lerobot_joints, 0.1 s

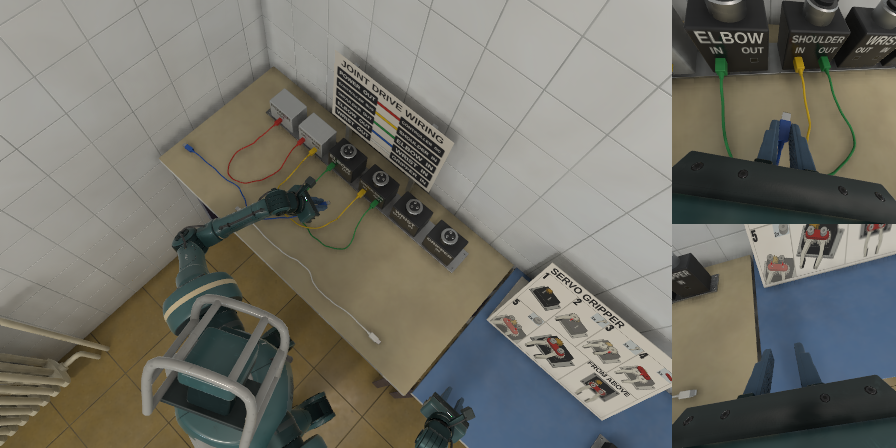R joints 11 43 1 125 45 -82 11, 483 -300 930, 68 18 -71, 25 -97 0, 30. L joints 1 45 7 117 43 -74 10, 482 380 871, 66 -6 -75, -9 -100 0, 15. Torso joints 358. Base. Camera 171 -124 2262, 21 29 -93, 85 -53 3
{"right_j1.pos": 11.0, "right_j2.pos": 42.6, "right_j3.pos": 1.1, "right_j4.pos": 125.3, "right_j5.pos": 45.1, "right_j6.pos": -82.1, "right_j7.pos": 10.7, "right_grip.pos": 27, "left_j1.pos": 0.7, "left_j2.pos": 45.3, "left_j3.pos": 7.3, "left_j4.pos": 116.9, "left_j5.pos": 43.4, "left_j6.pos": -73.6, "left_j7.pos": 9.9, "left_grip.pos": 13, "t1.pos": 357.5, "forward.pos": 0.0, "left.pos": 0.0, "turn_left.pos": 0.0}

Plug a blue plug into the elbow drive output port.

{"right_j1.pos": 11.0, "right_j2.pos": 42.6, "right_j3.pos": 1.1, "right_j4.pos": 125.3, "right_j5.pos": 45.1, "right_j6.pos": -82.1, "right_j7.pos": 10.7, "right_grip.pos": 27, "left_j1.pos": 9.4, "left_j2.pos": 41.3, "left_j3.pos": 1.1, "left_j4.pos": 111.3, "left_j5.pos": 29.2, "left_j6.pos": -77.7, "left_j7.pos": 22.2, "left_grip.pos": 0, "t1.pos": 357.5, "forward.pos": 0.0, "left.pos": 0.0, "turn_left.pos": 0.0}
